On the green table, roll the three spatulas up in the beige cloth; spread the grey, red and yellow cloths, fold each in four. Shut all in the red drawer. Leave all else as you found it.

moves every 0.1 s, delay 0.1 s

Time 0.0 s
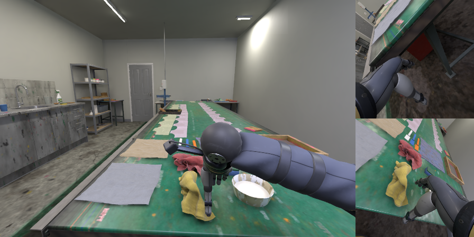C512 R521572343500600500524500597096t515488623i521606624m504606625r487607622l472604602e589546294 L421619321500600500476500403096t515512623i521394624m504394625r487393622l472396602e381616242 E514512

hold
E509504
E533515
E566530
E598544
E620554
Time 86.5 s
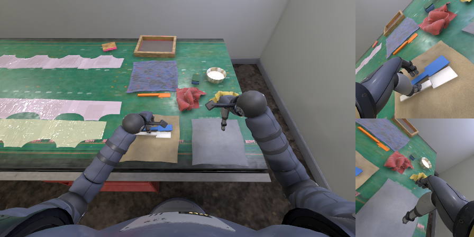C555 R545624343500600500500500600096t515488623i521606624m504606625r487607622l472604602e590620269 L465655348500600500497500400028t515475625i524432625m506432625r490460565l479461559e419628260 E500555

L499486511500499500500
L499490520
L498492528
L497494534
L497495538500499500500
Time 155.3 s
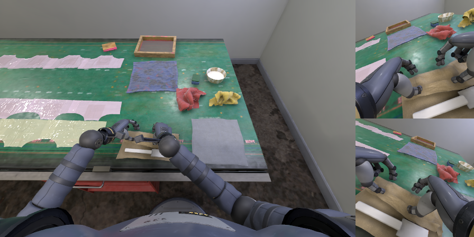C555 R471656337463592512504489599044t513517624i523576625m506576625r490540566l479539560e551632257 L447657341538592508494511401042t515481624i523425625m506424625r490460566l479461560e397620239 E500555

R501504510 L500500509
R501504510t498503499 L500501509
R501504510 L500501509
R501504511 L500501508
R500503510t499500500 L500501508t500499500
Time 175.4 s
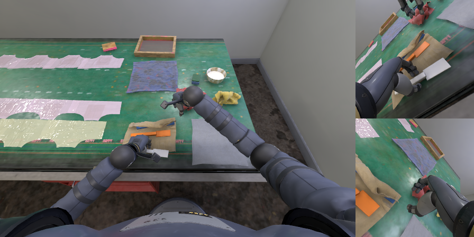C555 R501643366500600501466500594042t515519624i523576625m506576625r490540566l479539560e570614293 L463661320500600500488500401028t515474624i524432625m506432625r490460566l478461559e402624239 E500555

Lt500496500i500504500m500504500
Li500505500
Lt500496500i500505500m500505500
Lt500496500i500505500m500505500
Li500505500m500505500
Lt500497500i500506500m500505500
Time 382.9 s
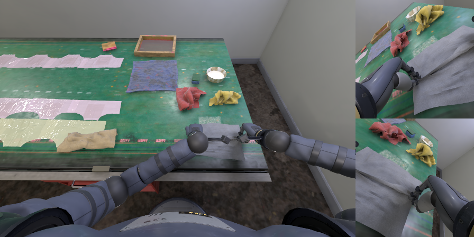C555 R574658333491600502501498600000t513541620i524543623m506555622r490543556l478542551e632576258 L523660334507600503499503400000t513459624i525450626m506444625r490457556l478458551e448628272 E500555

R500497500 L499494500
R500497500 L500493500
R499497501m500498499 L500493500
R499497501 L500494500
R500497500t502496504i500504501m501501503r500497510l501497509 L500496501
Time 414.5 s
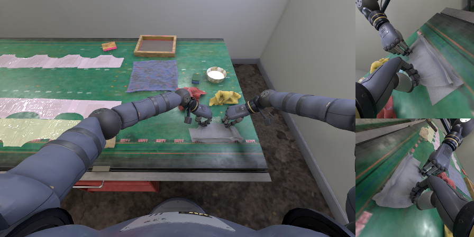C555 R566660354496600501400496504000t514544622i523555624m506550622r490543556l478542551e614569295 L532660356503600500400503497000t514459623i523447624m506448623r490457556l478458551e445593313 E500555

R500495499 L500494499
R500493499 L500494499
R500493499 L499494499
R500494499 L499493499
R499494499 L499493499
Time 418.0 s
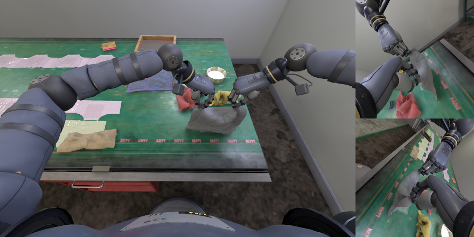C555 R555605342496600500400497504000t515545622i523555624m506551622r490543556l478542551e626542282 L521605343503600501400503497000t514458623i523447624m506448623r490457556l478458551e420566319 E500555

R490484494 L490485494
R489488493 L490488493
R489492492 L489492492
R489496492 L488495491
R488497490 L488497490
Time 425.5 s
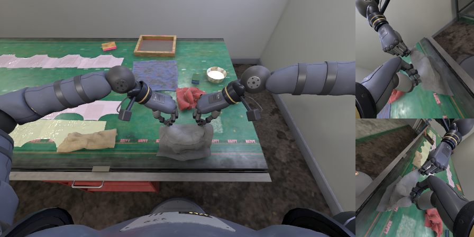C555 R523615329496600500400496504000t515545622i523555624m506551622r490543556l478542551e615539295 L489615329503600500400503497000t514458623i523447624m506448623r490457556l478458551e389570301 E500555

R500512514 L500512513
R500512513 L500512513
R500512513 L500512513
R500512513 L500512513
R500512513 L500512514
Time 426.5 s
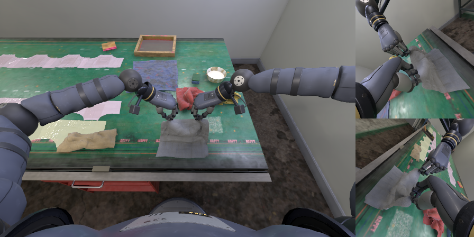C555 R523628344496600500400496504000t515545622i523555624m506551622r490543556l478542551e609550303 L489628344503600500400503497000t514458623i523447624m506448623r490457556l478458551e396577304 E500555

R500513513 L500513513
R500513513 L500513513
R500513513 L500513512
R500513512 L500513512
R500513512 L500513513e508503504
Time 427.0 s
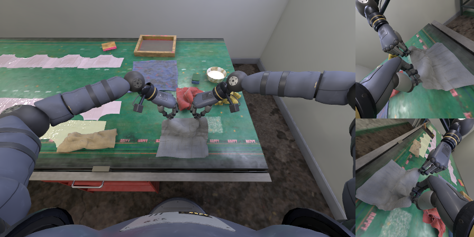C555 R524637352496600500400496504000t515545622i523555624m506551622r490543556l478542551e604557306 L489637352504600500400504497000t514458623i523447624m506448623r490457556l478458551e401581306 E500555

R500512513 L500513513
R501513512 L500512513
R500513512 L500513512
R500513512 L500513512
R500513512 L500513512
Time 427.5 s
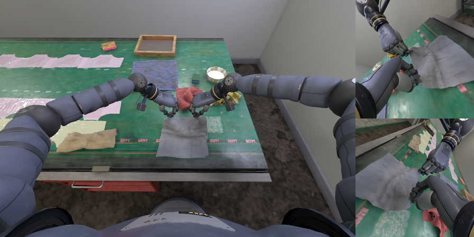C555 R524643358496600500400496504000t515545622i523555624m506551622r490543556l478542551e600562308 L489643358503600500400503497000t514458623i523447624m506448623r490457556l478458551e405583307 E500555

R500513512 L500513512
R500514512 L500514512
R500513512 L500514512
R500513512 L500513512
R500513512 L500513512
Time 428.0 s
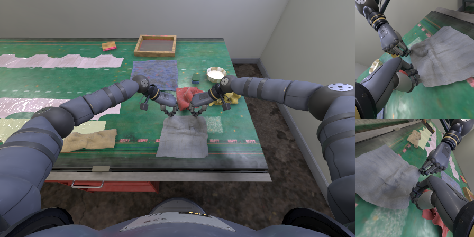C555 R524650365496600500400496504000t515545622i523555624m506551622r490543556l478542551e594569311 L489651365504600500400504497000t514458623i523447624m506448623r490457556l478458551e412587309 E500555

R500514512 L500513511
R500513511 L500513511
R500511509 L500511509
R500509507 L500508507
L500504503
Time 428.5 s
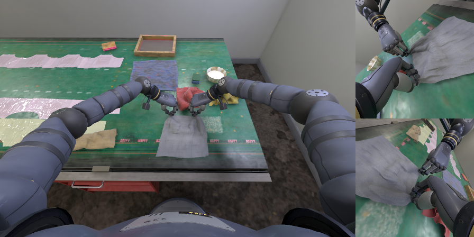C555 R524658371496600500400496504000t515545622i523555624m506551622r490543556l478542551e586576313 L489658371504600500400504497000t514458623i523447624m506448623r490457556l478458551e421590311 E500555

hold
hold
R500500500 L500500500
hold
hold
R500501500 L500501500500500499500
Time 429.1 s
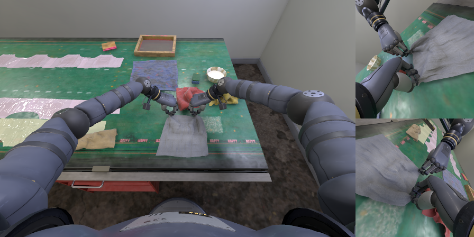C555 R524658371496600501400496504000t515545622i523555624m506551622r490543556l478542551e586576313 L489658371503600501400503497000t514458623i523447624m506448623r490457556l478458551e422590311 E500555

R500503500500500501500 L500502500
R500504500 L500503501500500499500
R501503500500500501500 L500503501499500499500
L500502500499500499500
hold
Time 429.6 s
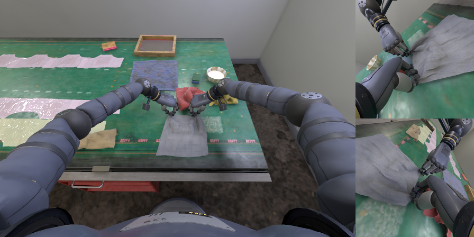C555 R524660371495600500400495504000t515545622i523555624m506551622r490543556l478542551e585577312 L490659372505600500400505497000t514458622i523447624m506448623r490457556l478458551e423591310 E500555

R500500500
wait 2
R500501500 L500501500
R500503500 L500502500
R500503500
R500503500
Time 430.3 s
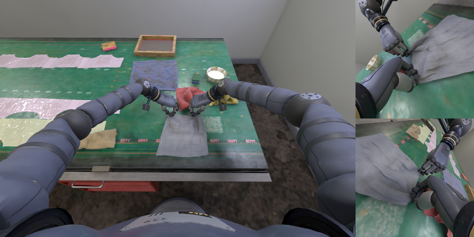C555 R524660372495600501400495504000t515545622i523555624m506551622r490543556l478542551e585578312 L489660372506600500400506497000t514458622i523447624m506448623r490457556l478458551e423591310 E500555

L500502500
hold
Rt503514494
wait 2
Rt502510496i499494498m500500499 L499502500t503487495i499505498m500503498r500501501l500500501
R502503499t501496500i500504500m500509502r500499504l500500501 L497502500t502501499i501495500m500493500r500501502l501502502
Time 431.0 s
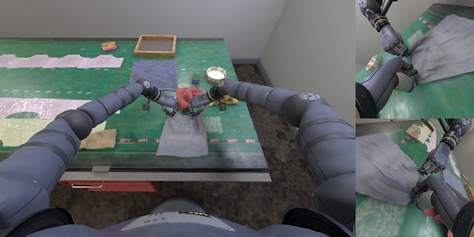C555 R524660372495600501400495504000t515545622i523555624m506551622r490543556l478542551e584578313 L490660372506600500400506497000t514458622i523447624m506448623r490457556l478458551e423592311 E500555

R504503499t501480502i501515501m500520503r500497506l500499505 L496501500t501517502i501483501m500482502r500501505l501502505
R504503500499500500500t500474503i501518501m500517503r500498505l501498505 L496501500t500523502i501480501m500481502r500502506l501502507
R504502500t500474502i501518501m500515501 L497500500t499521502i500484501m500485502r500501504l500501506
R506503499t500476502i500512501r500500502l500500502 L495501500t500518501
R507504499t500478501i500503500m500504500r500500502l500500502 L495502501t500514500i500498500r500500502l500500502
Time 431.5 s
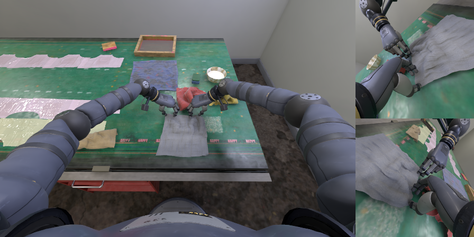C555 R525660372494600500400494504031t515527623i524575625m506572625r490540562l478540556e585578313 L488660372506600500400506497034t515475624i524426625m506427625r490459562l479461558e422592310 E500555

R506504500t500481501i500498500r500500502 L496502501t500512500
R507504500t500483501r500500502 L496502500t500510501r500500502
R507504500r500500502l501500501 L495502500r500500502
R506504500t500500501m500499500l501499501 L495503501t501506501
R506504500t500509500i500497500m500497500r500500499l501499499 L495503501500500500500t501505501r500501501
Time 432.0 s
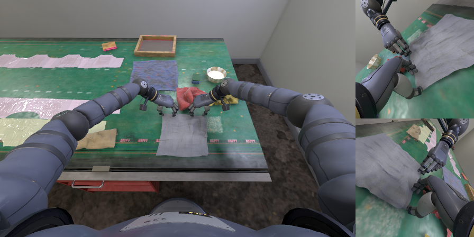C555 R527660372495600500400495504044t515515624i524574625m506574625r490540565l479540559e586578312 L486660372506600500400506497043t515483624i524425625m506426626r490459565l479461560e421592310 E500555

R506504500t501515499i499495499m500494499r500500497l500500497 L494503500
R505504499t501514498i499494499l501500497 L494504500t500505501
R503504499t500497501i500503501m500503501r500500502l500500502 L494504501
R502504500t500493501i501505501m500505501r500500502l500499502 L493504501t500505501
R501503500t500490502r500500502
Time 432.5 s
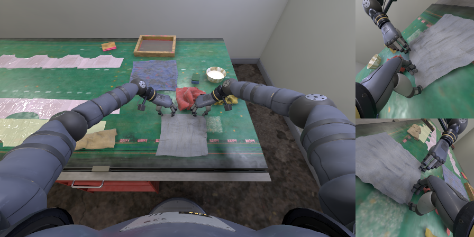C555 R529660372495600500400495504031t515526623i523572625m506571625r490540564l479539558e587578312 L484660372506600500400506497040t515480624i524425625m506426626r490460566l479461560e419592310 E500555

Rt500489502r500500501l500500501 L496504500
Rt500489502 Lt500509501
Rt500489501 Lt500510501
Rt499489501
R503505500t499489501 Lt500511501
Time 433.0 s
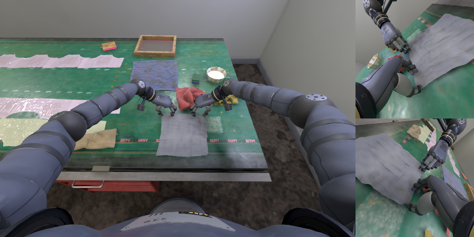C555 R529660372495600500400495504038t515522624i524575626m506574625r490540566l479539559e588578312 L484660372506600500400506497038t515478624i524425625m506426626r490460566l479461560e419592309 E500555

hold
Rt499490500e499499501 Lt500511501
Re498493503 Lt500511500
R502505500t500491500e496489505
Re495488506 Lt500511500
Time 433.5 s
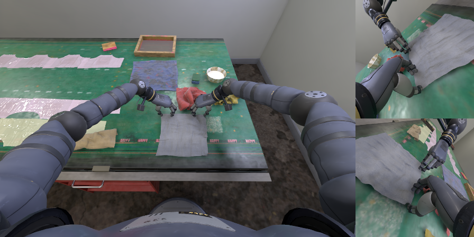C555 R529660372495600500400495504041t515518624i524575626m506574625r490540566l479539559e587576313 L484660372506600500400506497040t515481624i524425625m506426626r490460566l479461560e419592310 E500555

Re494488506
Rt500493501e493489506 Lt500509501
Re493490505 Lt500508501
Rt501494501e492490505
R502503500t500497500i500499500e493490504 L497502501t500504500m500501499
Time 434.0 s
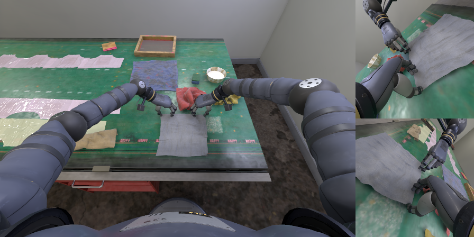C555 R529660372495600500400495504041t515518624i524575626m506574625r490540566l479539559e584569316 L484660372506600500400506497042t515482625i524425625m506426626r490460566l479461560e419592310 E500555

R502496499500501500500t501504499i499497499m500497499r500500499l500500499e502491502 L497495500500499500500t500496499i500502500m500503499r500500499l500500499
R502487498500503500500t500501500i500499500m501500500r500500501l501500500e511487499 L499487499500497500500t500499500i500499500m500501500r499500500l501500500
R501480497500505500500t500502500m500501500r500500501e515483497 L501481498500495500500t500494499i500501500m500501500l500500499
R501481495500507500500l500500501e513480497 L500480495500493501500t501491499i500504500m500504500r500499498l500500498
R501486494500509500500e512483497 L499485494499490501500t500499500i500501500m500499500r500500501l500500501
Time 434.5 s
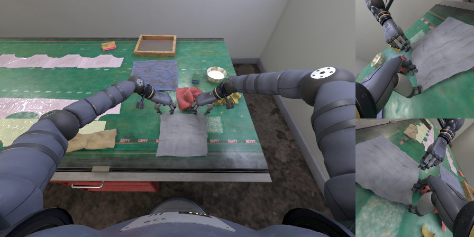C555 R530654370495600500401495510039t515519624i524574626m506574625r490540566l479539559e586561316 L483654371505600500400505491038t515479624i524426625m506428625r490460566l479461559e415590308 E500555

R501491493499511500500e512485496 L499491493499488500500r500500501l500500501
R502493491499513500500r500500499 L498494491499487500500
R503493490499515500500 L497494490499485500500t500502500
R503494488499517500500 L497494488499483500500
R503495487499517500500 L498494486499483500500
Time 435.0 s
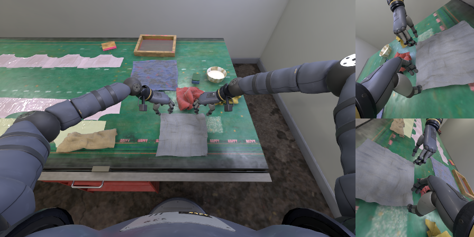C555 R531649366495600500406496534039t515520624i524574626m506574625r490540566l478539560e593551313 L482649366504600500406504466038t515480624i524427625m506426625r490460566l478461560e404586305 E500555

R504496487499518500500 L498496486498482499500
R503497487498517500500 L498497488498482499500
R502498491499512500500 L499499491499487499500
R501499495500507500500 L500499495500492499500
R500500497500505501500 L500499496499495500500e497498498
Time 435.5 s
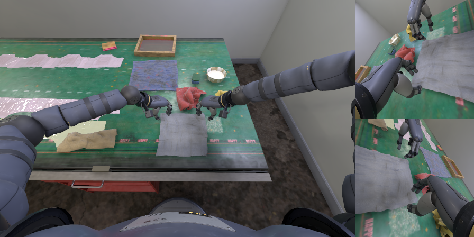C555 R533647360495600500420496560039t515520624i524574626m506574625r490540566l478539560e595541312 L481647360506600500419504441039t515480624i524427625m506426625r490460566l478461560e396585300 E500555

R500500497500505501500 L499500496499495500500e498497499
R501500495499505500500 L499500497500495500500
R502499496499505500500e503499498 L499500495499495500500
R500499495499507500500e508504496 L499500494499493500500
R501500491499512500500e513506493 L499500492499489500500
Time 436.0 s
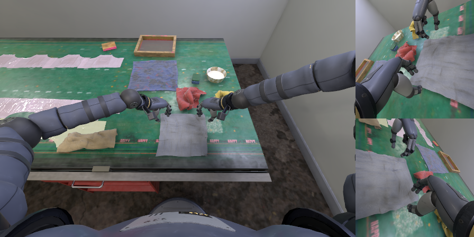C555 R533647358494600499426496567039t515520624i524574626m506574625r490540566l478539560e596540311 L481647358506600499426503433039t515480624i524427625m506426625r490460566l478461560e395585299 E500555

R502500489499516500500e518510490 L500499490499485500500
R500500489500516501500e518516490 L501500489499484500500
R500501489499516501500e518522489 L500501490500484500500
R500503489499516501500e517526489 L500504491500484499500
R500505489499516500500e513526490 L501505491499483499500
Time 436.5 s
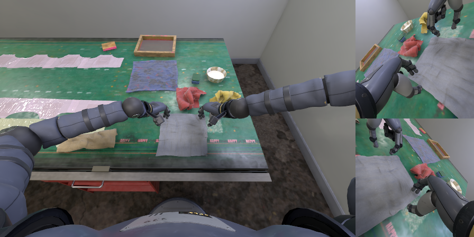C555 R533648351493600499452497587039t515520624i524574626m506574625r490540566l478539560e607550305 L481648352507600500451503413039t515480624i524427625m506426625r490460566l478461560e393591294 E500555

R500505490500516500500 L502505491499484499500
R500507490500516501500 L502507490499484500500
R499507490500516501500 L501507491500484500500
R498509490500516501500 L502509491500484499500
R498510490500516501500 L502510491499484499500
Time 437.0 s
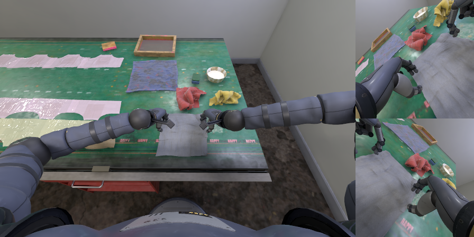C555 R533651346491600501481497598039t515520624i524574626m506574625r490540566l478539560e609562302 L482651347509600501480503402039t515480624i524427625m506426625r490460566l478461560e397600290 E500555

R498510491500515500500e493515503 L502510492499485500500
R498508493500512500500e492511504 L502508494500488500500
R499506495500508500500e495508502 L501506496500491500500
R499504497500504500500e498504501
R500501499 L500501499
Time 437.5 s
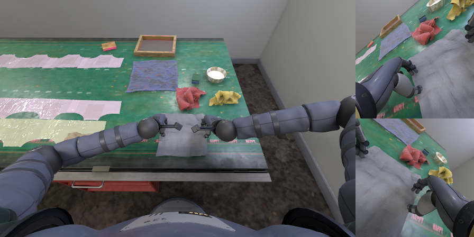C555 R532656342491600503500497600039t515520624i524574626m506574625r490540566l478539560e606568303 L482655344509600502500502400039t515480624i524427625m506426625r490460566l478461560e402605288 E500555

hold
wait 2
R499502500 L500502500
R499505501499500500500 L500505500
R498507502 L499507499
R497507503 L499508499
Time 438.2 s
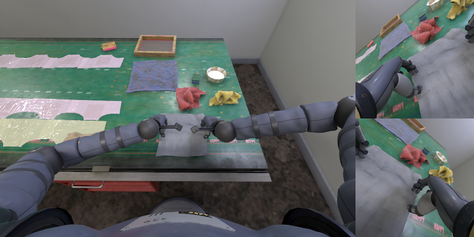C555 R532657342491600502501498600039t515520624i524574626m506574625r490540566l478539560e605569303 L482656344509600502500502400039t515480624i524427625m506426625r490460566l478461560e402606288 E500555

R497506502 L499508500
R498505502 L500506500
hold
hold
hold
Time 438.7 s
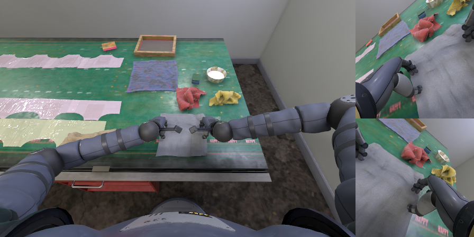C555 R531660344491600502501498600039t515520624i524574626m506574625r490540566l478539560e604571304 L482660344509600502500502400039t515480624i524427625m506426625r490460566l478461560e402607287 E500555

R500501500 L500500500
R500503500 L500502500
R500504500 L500503500
R500504500 L500502500
R500505500 L500503500
Rm500500501
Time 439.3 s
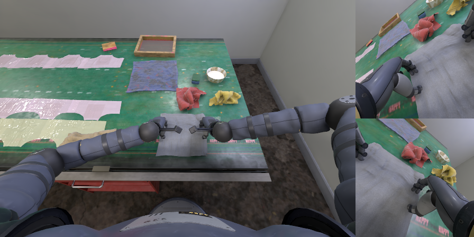C555 R531660344491600502501498600040t514519624i524574626m506574625r490540566l478539560e603571304 L482660344509600502500502400038t515480624i524427625m506426625r490460566l478461560e402607287 E500555

Rt501501500 L500504501t500501501m500500501
hold
L500504500
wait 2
Rt501509500i500491500m500492500 Lt500491500i500508500m500508500
Rt500512500i500488500m500488500 Lt500488500i500511500m500511500
Rt500506500i500494500m500494500 Lt500495499i500501500m500503499
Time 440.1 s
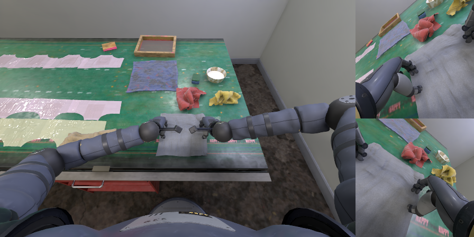C555 R531660344491600503501497600032t515522625i524566626m506571626r490540566l478539560e603571305 L482660345509600502500502400031t515477625i524433625m506429626r490460566l478461560e403607288 E500555

R500505499t500503499i499498499m500497499 L500504500t501485496i499504499m500509497r500500498l501500498
Rt501510498i499494499m500493498r500500499l501500499 Lt502478493i499508497m500513496r500500497
Rt502518496i499490498m500489497r500500497l501500497 Lt502477493i499511497l501499497
Rt502522494i499489497m500487496 L500502500r500500497
Rt502518494i499492497m500490497r500500497l501500497 L500502500i500504500m499504499r500500497l501500498
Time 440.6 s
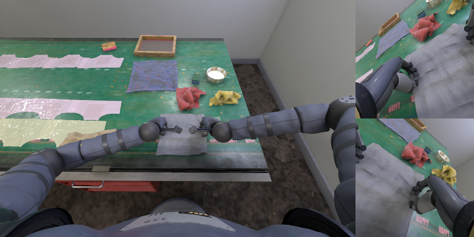C555 R531660344491600503501497600010t516535622i523557624m506564624r490540564l479539558e603572304 L482661344509600502500502400000t516455619i523442623m506441623r490460563l479460557e403607287 E500555

R500504499i499495498m500493498r500500497l501500497 L500503500t500496499r500500497l500500498
Rt500505498i499496499 Lm500504499r500500497l500500498
R500504498t500504499m500497500r500500497l500500498 L499504499500500501500t500498500m500503500l500500498
Rt500502500i500497500l500500498 Lt499501501i500501500m500502500r500499497l500499498
R500505498t500500501i500498500m500499501r500501497l500500498 Lt499504502i500499500m500500501l500499498
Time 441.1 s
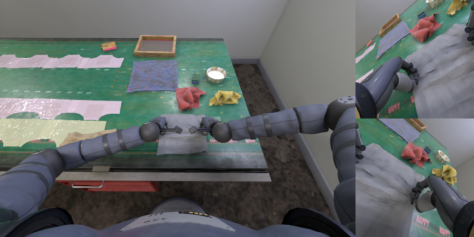C555 R531661344491600503501497600000t516542621i522554623m506559623r490540560l479539554e603572304 L482661345509600503500503400000t517455620i523443624m506442623r490460559l479460554e403608287 E500555

Rt500498501i500499500l500501498 L500505499t499506502i500498501
Rt500497502i500500501m500500502 Lt499506502i500497501m500499501r500498500
Rt500495502m500501502r499502500l500502500 Lt499506502m500498502r500499501l501500501
Rt500495502i501501501r499501501l500501501 Lt499505502r500500502l501500502
Rr500500503l500500503 Lt499506502i501498501r500501503l501501503
Rr500499503 Li501498501m501497502r500501503l500501503
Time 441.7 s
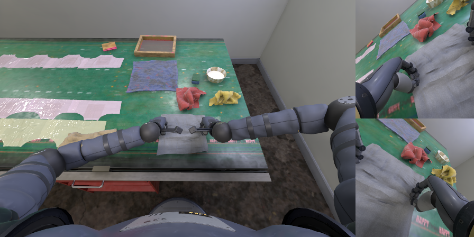C555 R531661345491600503501497600001t516539622i523553624m506558623r490542558l479541552e603572304 L482661345508600503500503400003t516459622i523441624m506443623r490458559l479459553e403608287 E500555

R500505498t499495502r500500503l501499503 Lt499506502r500501503l500501503
Rr500500503 Lr500500503
Rl500499502 L500504499m500497502l500500502
Rr500500502
Rl500500502 Lt499506502r500500501
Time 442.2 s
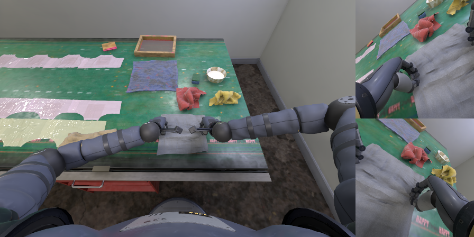C555 R531661345491600503501497600002t516539623i524554625m506558624r490541563l478539557e603572304 L482661345508600503500503400004t516460622i524441625m506443623r490459564l478461558e403608287 E500555

Rr500500501
hold
Rr500499501
Rt500499501i500498500m500499501 Lt499501501i500501500m500499501
Rt501506498i499495498m500496499r500500499l500500498 Lt500495499i499504499m500502500r500500499l501500499
Rt501514495i498491497m499492498r500500497 Lt501487495i498508497m500506498r500500497l501500498
Rt502516494i498491497m499491497l501501498 Lt501485494i498508497m500508498
Ri498491497r500500497l501501498 Li499506498r500500497l500500498
Rt502515494i498491496r500500497l501501498 Lr500500497l500500498
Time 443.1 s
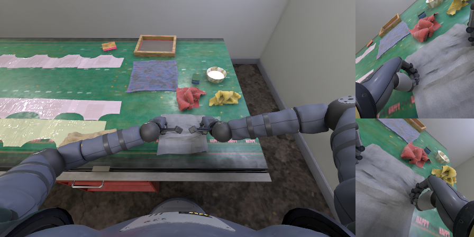C555 R531661345491600503501497600000t515542622i523552625m506556624r490540562l479540556e603572304 L482661345508600503500503400000t516456622i523444624m506444623r490459562l479460556e403608287 E500555

Rm500491497l500500498 L500505498i499507498l500499498
Ri498490496r500501497l500500498 Lt501488495m499507497r500499497l501499498
Rl500500498 Ll500499498
Rt502514494r500501498l500501498 Lm499508497r499499498l500499498
Rr499501498l500501498 L499504497r499499498
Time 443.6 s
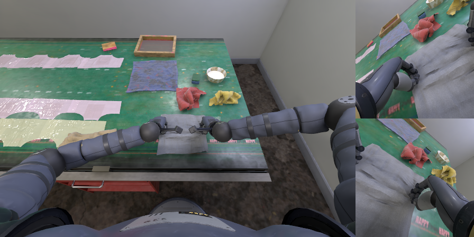C555 R531661345491600503501497600000t516542622i525551625m506556624r490541558l479541552e603572304 L482661345508600503500503400000t517454621i523445624m505445623r490458557l479459552e403608287 E500555

Rt502515494 L499504497l500499499
Rr500501499 L499505498i499506498r500499499
R500505496r500502499
Rm499491497 Lt500490496i499507497
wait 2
Rm499491496
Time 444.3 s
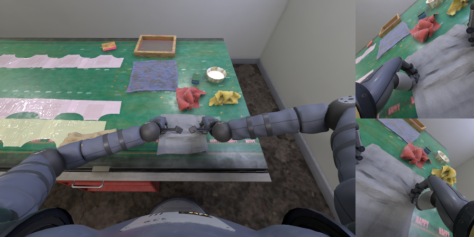C555 R531660345491600503501497600000t516543622i525551625m506556624r490543556l478542551e603572304 L482661345508600503499503400000t516451620i523444624m505447623r490457556l478458551e403608287 E500555

hold
L499504498499500500500m500505498
R501504496 L499503497
R501503496 L499502497
R500501497 L499500498i499508497
R500499497 L499498498498500501500t501491496
R500497498 L499496499
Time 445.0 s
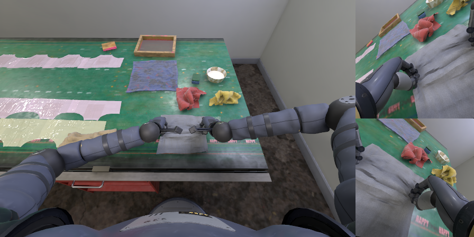C555 R531660344491600503501497600000t515543622i525551625m505554624r490543556l478542551e603572304 L482661344509600503500503400000t516451621i523445624m505448623r490457556l478458551e403607287 E500555

R501496500 L500495499
R501495500 L500494499499500500500
R500495500 L500494500
R499496500 L499495500
R499497500 L499497500500500501500
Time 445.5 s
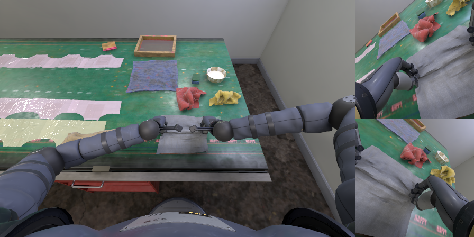C555 R531658344491600502501498600000t515543622i525551625m505554624r490543556l478542551e604570304 L482658344508600500500500400000t516451621i524446624m505449623r490457556l478458551e403607288 E500555

hold
hold
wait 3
L501500499
hold
hold
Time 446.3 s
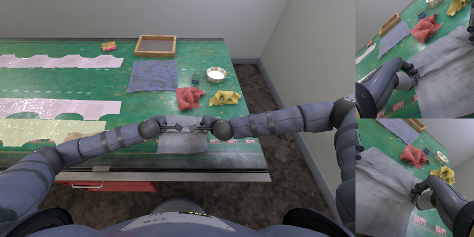C555 R531657344491600502501498600000t515543622i525551625m505554624r490543556l478542551e604570304 L482657343507600500500500400000t516451621i524446624m505449623r490457556l478458551e403606288 E500555

hold
R500498500 L500499500
R500497500 L500497501
R500496500501500500500 L500495501
R500495500 L500495500
R500494501 L500495500
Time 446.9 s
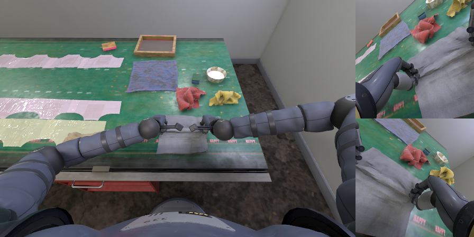C555 R531656344491600503500497600000t515543622i525551625m505554624r490543556l478542551e605570303 L482656344507600500499500400000t516451621i524446624m505449623r490457556l478458551e403606288 E500555

R500494501 L500495501501500500500
R500494501501500500500 L500494501
R500494501 L500494500
R500494500 L500494500
R500494500 L500495501501499500500
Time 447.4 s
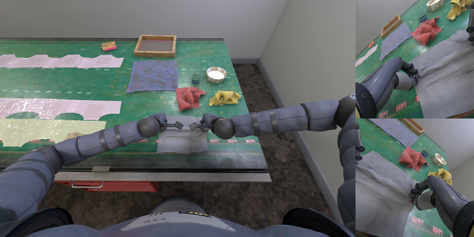C555 R531653344491600504500496600000t515543622i525551625m505554624r490543556l478542551e606568303 L482653344507600501499501400000t516451621i524446624m505449623r490457556l478458551e403605289 E500555

R500495501501500500500e500496501 L500495501
R500495501e500496501 L501495500501500500500
R500494500e501496500 L500494501
R500494500e501496500 L500494501
R500495500501501500500e501498500 L500495500
